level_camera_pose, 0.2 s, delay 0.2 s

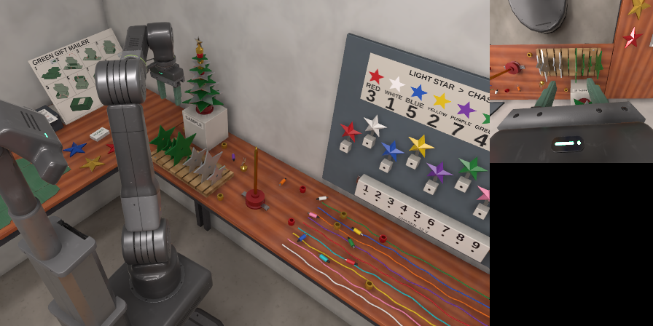R -255 780 1169, 0 100 -1, -81 1 59, 60. Base. Camera 1112, 0 68 73, 100 0 0
R436695542500600499419501559060 B500500500

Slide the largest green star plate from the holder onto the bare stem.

R437721549500600500423500564020
